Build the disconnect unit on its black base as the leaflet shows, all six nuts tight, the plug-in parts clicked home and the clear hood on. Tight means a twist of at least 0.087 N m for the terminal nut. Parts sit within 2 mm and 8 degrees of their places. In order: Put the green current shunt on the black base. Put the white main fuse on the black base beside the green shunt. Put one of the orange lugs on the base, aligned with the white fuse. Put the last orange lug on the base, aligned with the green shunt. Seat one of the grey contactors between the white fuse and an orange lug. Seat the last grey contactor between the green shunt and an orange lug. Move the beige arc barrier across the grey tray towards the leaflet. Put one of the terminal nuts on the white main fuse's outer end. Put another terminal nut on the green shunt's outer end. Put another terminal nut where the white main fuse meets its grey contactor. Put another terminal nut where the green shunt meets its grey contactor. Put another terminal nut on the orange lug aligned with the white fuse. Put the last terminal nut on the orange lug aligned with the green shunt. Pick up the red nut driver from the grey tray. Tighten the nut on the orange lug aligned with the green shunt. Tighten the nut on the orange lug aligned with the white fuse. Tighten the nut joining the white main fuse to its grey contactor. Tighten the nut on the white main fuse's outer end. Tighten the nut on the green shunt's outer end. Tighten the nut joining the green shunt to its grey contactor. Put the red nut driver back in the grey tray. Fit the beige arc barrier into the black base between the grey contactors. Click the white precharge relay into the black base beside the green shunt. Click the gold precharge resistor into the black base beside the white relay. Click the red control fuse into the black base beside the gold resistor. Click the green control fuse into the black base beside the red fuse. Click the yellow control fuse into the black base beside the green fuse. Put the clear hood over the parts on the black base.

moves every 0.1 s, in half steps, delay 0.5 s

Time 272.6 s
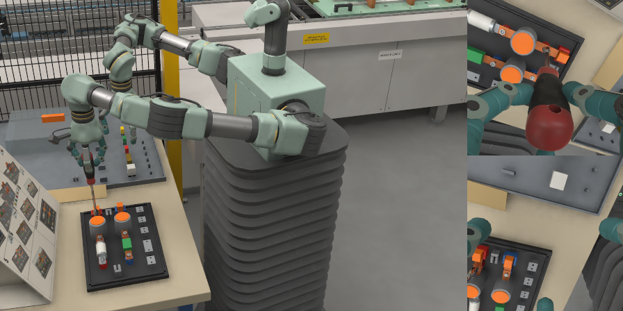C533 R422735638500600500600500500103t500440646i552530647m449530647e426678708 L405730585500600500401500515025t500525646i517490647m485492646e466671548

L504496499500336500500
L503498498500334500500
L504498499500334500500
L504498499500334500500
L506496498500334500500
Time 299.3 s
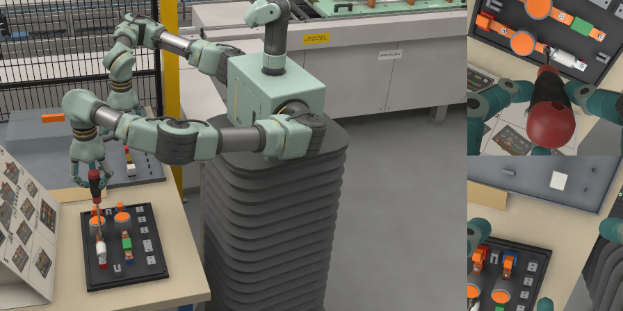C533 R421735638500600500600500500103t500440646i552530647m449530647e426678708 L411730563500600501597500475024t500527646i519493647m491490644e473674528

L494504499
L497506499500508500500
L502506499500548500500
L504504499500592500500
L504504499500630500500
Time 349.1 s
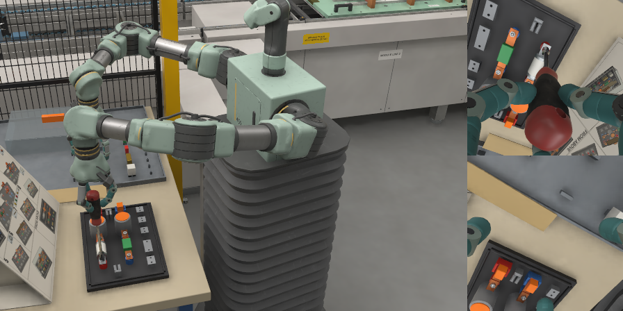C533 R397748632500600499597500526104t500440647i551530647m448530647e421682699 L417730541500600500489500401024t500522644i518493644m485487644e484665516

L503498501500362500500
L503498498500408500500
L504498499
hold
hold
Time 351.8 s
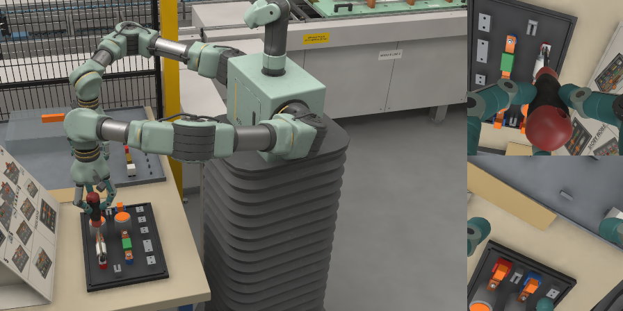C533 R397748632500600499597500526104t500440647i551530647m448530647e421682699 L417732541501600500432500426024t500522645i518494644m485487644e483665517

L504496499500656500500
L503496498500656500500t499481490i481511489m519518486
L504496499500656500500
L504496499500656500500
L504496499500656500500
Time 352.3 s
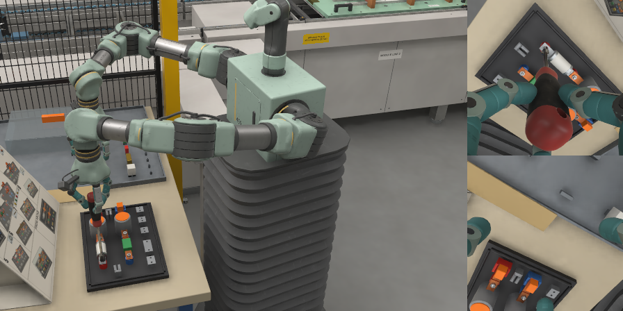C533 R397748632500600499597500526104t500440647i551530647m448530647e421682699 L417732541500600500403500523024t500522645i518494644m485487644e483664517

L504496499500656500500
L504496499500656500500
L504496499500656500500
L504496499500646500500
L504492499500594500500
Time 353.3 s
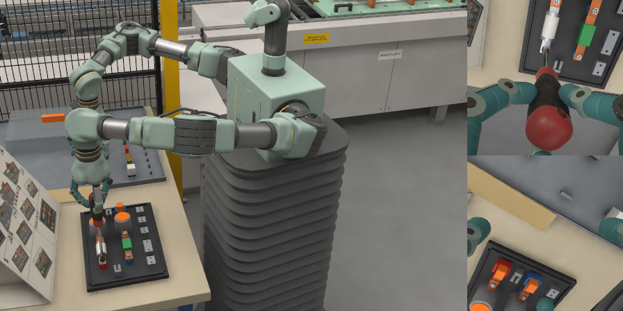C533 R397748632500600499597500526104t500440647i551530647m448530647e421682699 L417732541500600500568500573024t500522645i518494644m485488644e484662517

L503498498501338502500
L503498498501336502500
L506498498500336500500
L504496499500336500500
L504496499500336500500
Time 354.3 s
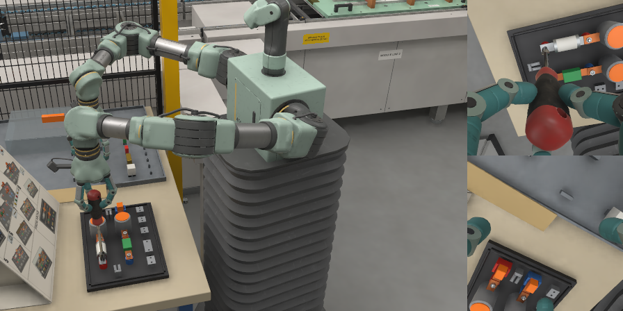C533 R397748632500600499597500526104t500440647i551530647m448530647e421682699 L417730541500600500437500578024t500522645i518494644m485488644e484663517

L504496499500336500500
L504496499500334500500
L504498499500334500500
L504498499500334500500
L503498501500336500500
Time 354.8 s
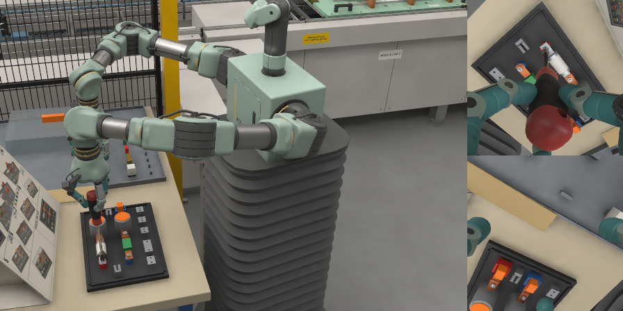C533 R397748632500600499597500526104t500440647i551530647m448530647e421682699 L417730541500600500406500467024t500522645i518494644m485487644e484664517

L503496501500336500500
L503496501500336500500e494504506
L503496498500334500500
L504496499500334500500
L504496499500342500500
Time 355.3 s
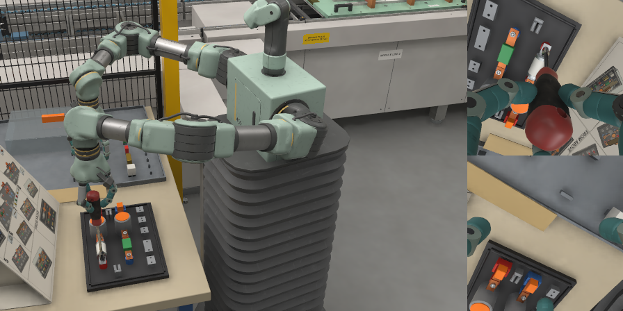C533 R397748632500600499597500526104t500440647i551530647m448530647e421682699 L417730541500600500489500401024t500522645i518494644m485487644e484665516

L504498499500384500500
hold
L504498499500474500500
hold
Lt499480489m519519485
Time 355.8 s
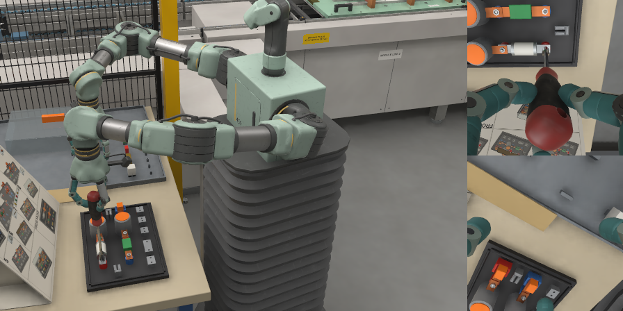C533 R397748632500600499597500526104t500440647i551530647m448530647e421682699 L417730541500600500584500446024t500522645i518494644m485487644e483666516

hold
hold
L503498501
L503502501
L503506501
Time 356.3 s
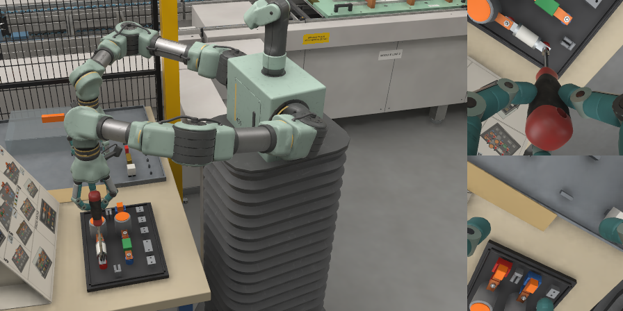C533 R397748632500600499597500526104t500440647i551530647m448530647e421682699 L417730541500600500599500483024t500522645i518494644m485488644e483666516

L503508501500524500500
L503506501500570500500
L504504499500614500500
L504504499500642500500
L503502498500652500500
L503502498500656500500
L503502498500658500500
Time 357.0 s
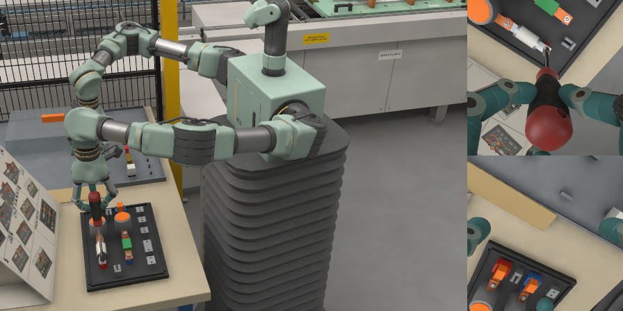C533 R397748632500600499597500526104t500440647i551530647m448530647e421682699 L417731542500600500596500473024t500522644i518494644m485488644e483667516

L503502498500658500500
L506502498500658500500
L505502497500656500500t499480490i483510491
L506502498500656500500
L505502497500656500500
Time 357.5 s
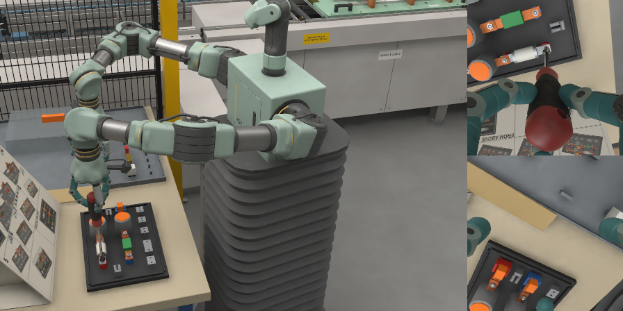C533 R397748632500600499597500526104t500440647i551530647m448530647e421682698 L417731542500600500531500405024t500522644i518494644m485488644e483666517

L506502498500658500500
L505502497500658500500
L504502499500658500500
L503502498500658500500
L504502499500658500500
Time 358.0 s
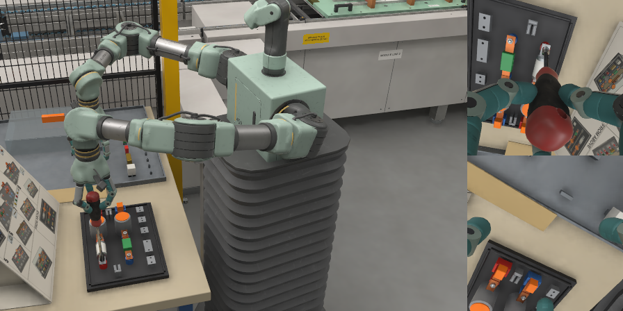C533 R397748632500600499597500526104t500440647i551530647m448530647e421682698 L417731541500600500433500426024t500522644i518494644m485488644e483664517

L503502498500656500500
L506502498500656500500
L505502497500656500500
L505502497500658500500
L503502498500658500500
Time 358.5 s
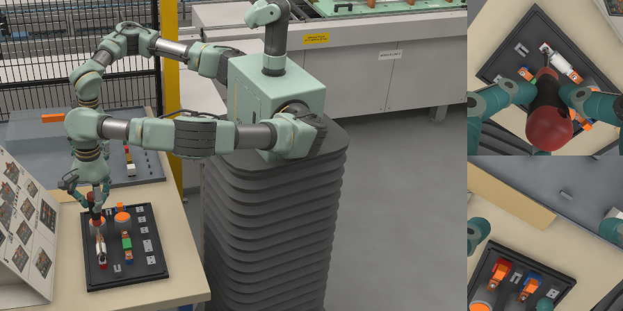C533 R397748632500600499597500526104t500440647i551530647m448530647e421682698 L417731541500600500403500523024t500522644i518494644m485488644e483663517

L503502498500658500500
L504502499500656500500t499479489
L505502497500656500500
L506502498500656500500
L505498497500626500500
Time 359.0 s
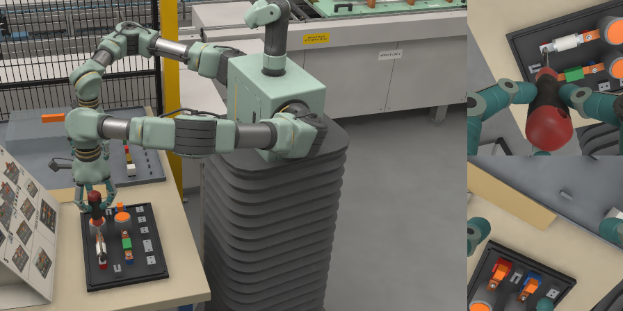C533 R397748632500600499597500526104t500440647i551530647m448530647e421682698 L417731541500600500462500592024t500522644i518494644m485488644e484663517

L504494499499568498500t499480490
L503490498499492498500
L504490499500420500500t499479489m518520485
L504492499500372500500
L504494499500346500500
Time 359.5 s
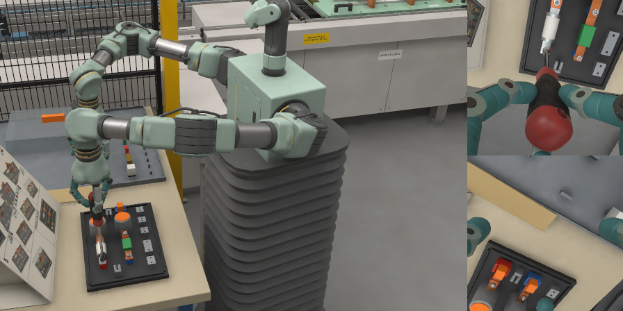C533 R397748632500600499597500526104t500440647i551530647m448530647e421682698 L417731541499600500568500573024t500522644i518494644m485488644e484662517

L504496499500338500500
L504498499500336500500
L504498499500336500500
L504498499500336500500
L504496499500334500500
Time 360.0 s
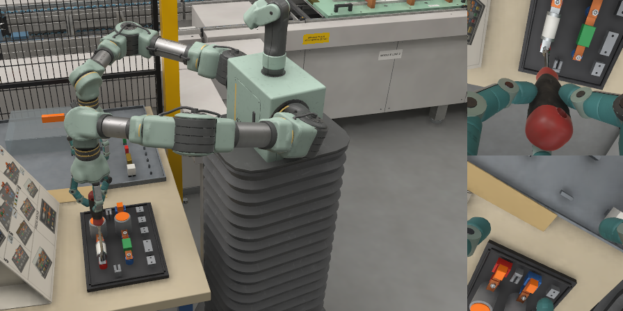C533 R397748632500600499597500526104t500440647i551530647m448530647e421682699 L417730541500600500532500595024t500522644i518494644m485488644e484662518

L504496499498334501500
L504496499498334501500
L504498499500336500500
L504498499500336500500
L503498498500336500500
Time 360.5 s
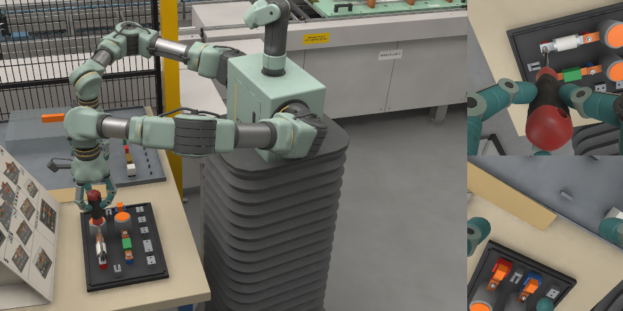C533 R397748632500600499597500526104t500440647i551530647m448530647e421682699 L417731541500600500429500571024t500522644i518494644m485488644e484663518

L503496498500334500500
L503496498500334500500
L504496499500334500500
L504498499500336500500
L504498499500336500500
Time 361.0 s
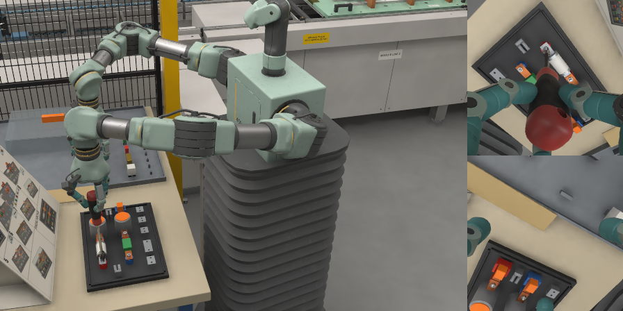C533 R397748632500600499597500526104t500440647i551530647m448530647e421682699 L417731541501600500405501468024t500522644i518494644m485488644e483664517

L504498499500336500500
L504498499500334500500
L503496501500334500500
L503496501500334500500
L503496501500336500500
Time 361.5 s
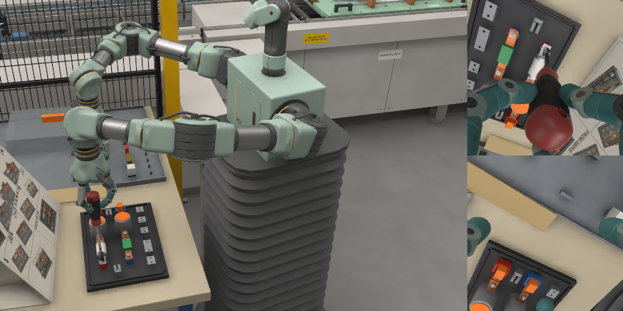C533 R397748632500600499597500526104t500440647i551530647m448530647e421682699 L417730541501600500477500403024t500522644i518494644m485488644e483664517

L504498499500362500500
L504498499500410500500
hold
Lt499479489i484509491
L504496499500496500500
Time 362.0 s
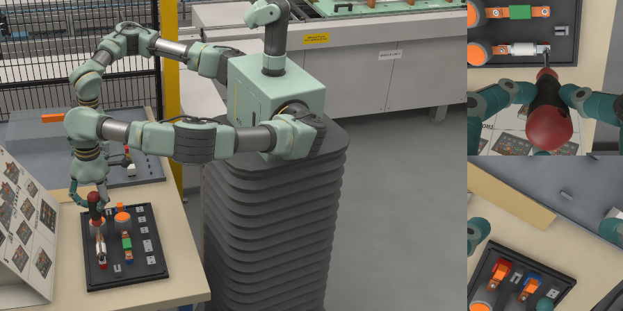C533 R397748632500600499597500526104t500440647i551530647m448530647e421682699 L417730541500600500584500446024t500522644i518494644m485488644e483666516

hold
hold
hold
hold
L503498501
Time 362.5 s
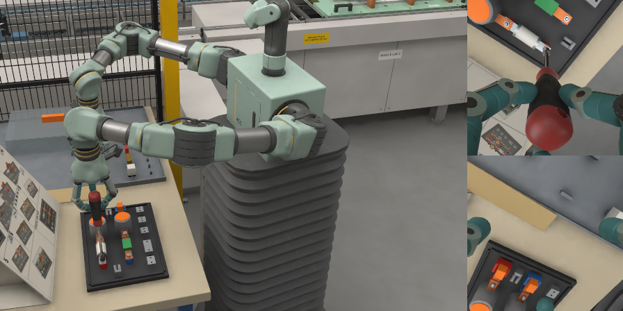C533 R397748632500600499597500526104t500440647i551530647m448530647e421682699 L417731541500600500598500482024t500522644i518494644m485488644e483667516

L502500503
L502506503
L504510502498508501500
L503508501498548501500
L504504499500598500500t499480489
L504504499500638500500
L503504498500658500500
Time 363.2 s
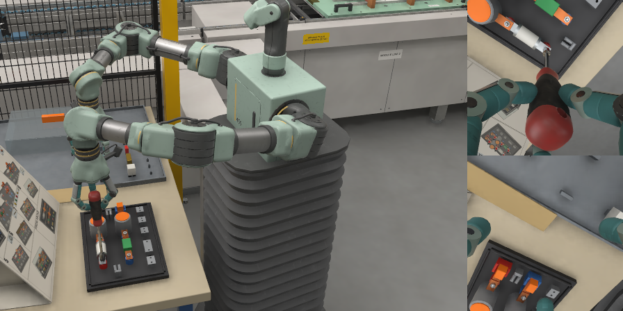C533 R397748632500600499597500526104t500440647i551530647m448530647e421682699 L417731542500600500598500483024t500522644i518494644m485488644e483667516

L503504498500664500500
L503504498500666500500
L505504497500666500500
L505502497500666500500
L505502497500666500500
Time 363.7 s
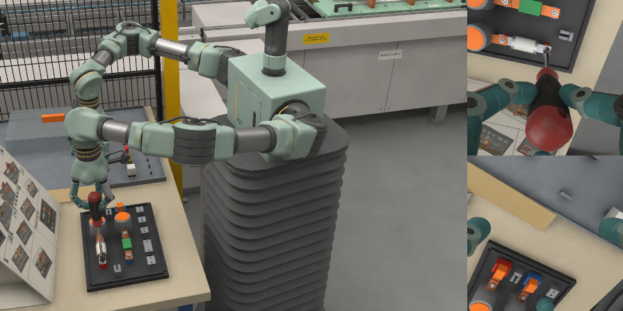C533 R397748632500600499597500526104t500440647i551530647m448530647e421682698 L417731542500600500572500430024t500522644i518494644m485488643e483667516

L505502497500666500500
L503502498500666500500
L503502498500666500500
L504502499500666500500
L506502498500666500500
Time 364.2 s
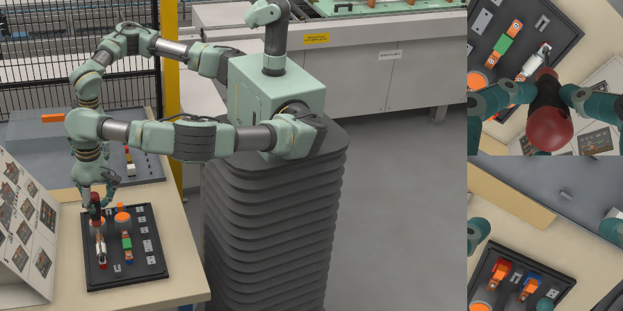C533 R397748632500600499597500526104t500440647i551530647m448530647e421682698 L417731542500600500480500402024t500522644i518494644m485488643e483666517

L506502498500666500500
L505502497500666500500
L503502498500666500500
L503502498500666500500
L503502498500666500500
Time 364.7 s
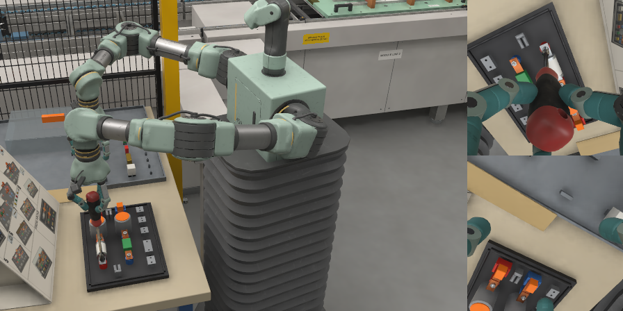C533 R397748632500600499597500526104t500440647i551530647m448530647e421682698 L417732541500600500401500486024t500522644i518494644m485488643e483664517

L503502498500666500500
L503502498500666500500
L504502499500666500500
L504502499500666500500
L504502499500666500500
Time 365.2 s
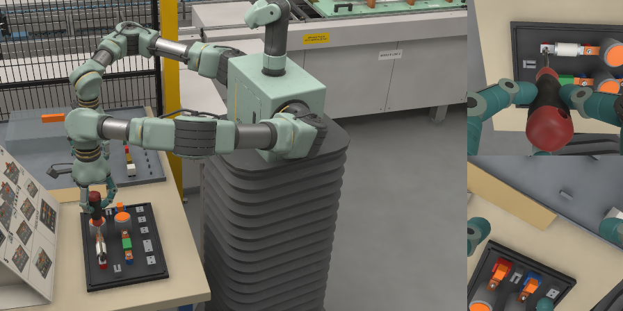C533 R397748632500600499597500526104t500440647i551530647m448530647e421682698 L417732541500600500443500582024t500522644i518494644m485488643e484663517

L503500498500664500500
L504500499500656500500t499480490i485509492m518520486
L504500499500616500500
L504500499500568500500
Lt499480490i487511492
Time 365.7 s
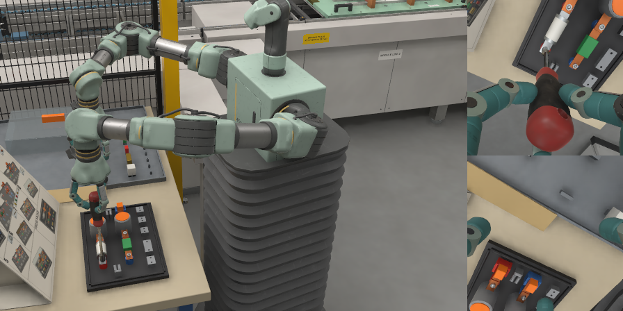C533 R397748632500600499597500526104t500440647i551530647m448530647e421682698 L417732541500600500549500587024t500522644i518494644m485488643e484663517

hold
Lt499480490i489511492m521517485
Lt499480490i489512492m522517485
L503500498500510500500t499480490
L505500497500524500500t499480490i490512492
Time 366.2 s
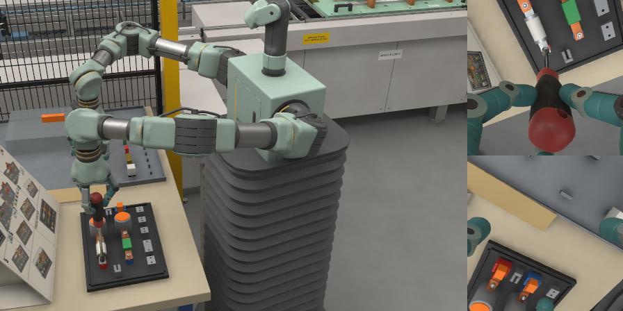C533 R397748632500600499597500526104t500440647i551530647m448530647e421682698 L417732541499600500594500533024t500523644i515493644m482490644e484662518

L504500495500530500500t499480490m522516485
Lt498480490
Lt498480490i490513493m523516485
Lt498480490
Lt498480490m523515485
Lt498480490i490513492
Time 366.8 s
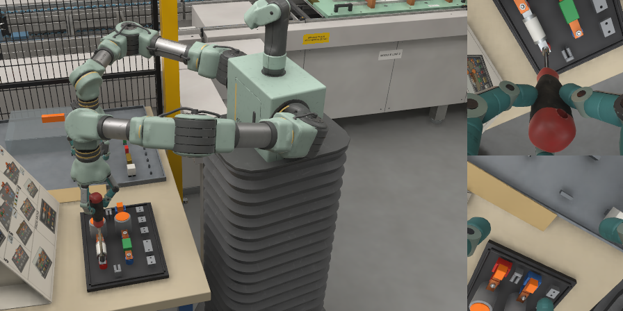C533 R397748632500600499597500526104t500440647i551530647m448530647e421682698 L417732541500600500596500527024t500523644i516493644m482490644e484662518

L504500499500498500500t498480490
L504500502500482500500t498480490i491514492
L504500502500464500500t498480490
L504496502500462500500t498480490m523515485
L504490499500472500500t498480490
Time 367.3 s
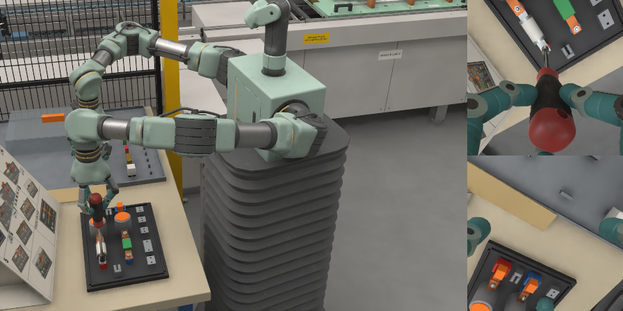C533 R397748632500600499597500526104t500440647i551530647m448530647e421682699 L417732541500600500598500520024t500523644i516493644m483490644e484662518

L504482499t498479489i488511492
L503472498t498478489m519517486
L504464499t498478488
L506466501500494500500t498478488i485508492m516519486
L508466502500468500500t498478488i484507492
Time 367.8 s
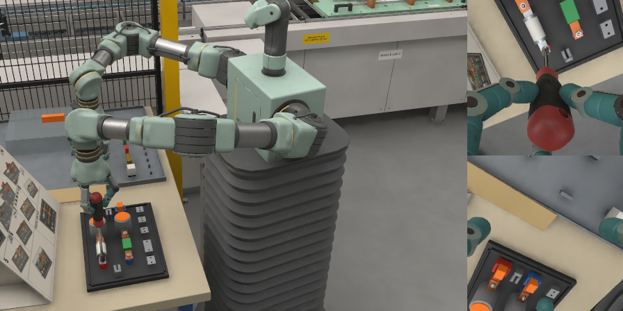C533 R397748632500600499597500526104t500440647i551530647m448530647e421682698 L417732541500600500593500537024t500523644i519496644m486488643e484662518

L511466502500434500500t499479489m515520487
L516472502500396500500t499479489
L518480502500372500500t499478489i484507492m514521487
L521488503501356502500t499478489i483506492
L521494503501350502500t499479489
